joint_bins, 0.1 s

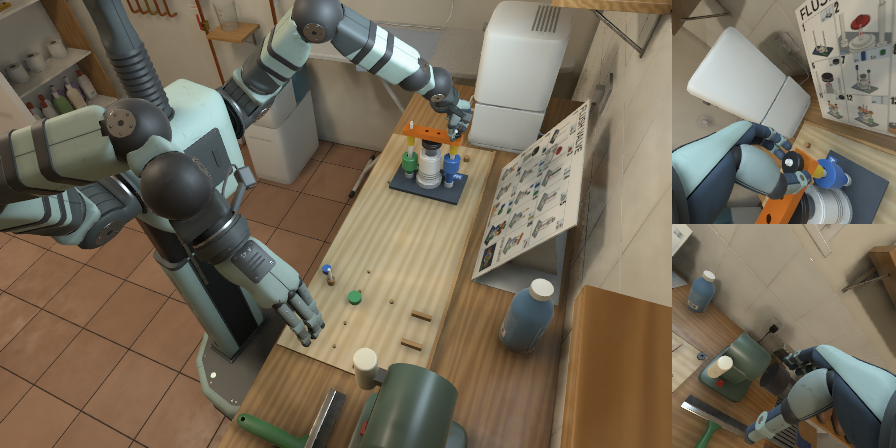R joints 153 28 54 89 67 -23 -32, 538 -189 417, 0 0 -100, 100 0 0, 81, tips 13 -10 103, 18 89 104, 3 90 105, -11 90 102. L joints 139 4 -30 99 16 -22 51, 476 506 208, 0 0 -100, -13 -99 0, 34, tips 18 -16 104, 19 -64 105, 3 -62 105, -8 -34 51. Torso joints 827. Base. Camera 786 -354 883, -44 50 -75, 81 57 -9

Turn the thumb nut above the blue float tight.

128 128 128 128 128 128 128 255 128 128 128 128 128 128 128 128 128 128 128 128 128 128 128 128 128 127 128 109 128 128 128 128 129 128 129 129 128 128 128 129 128 128 128 128
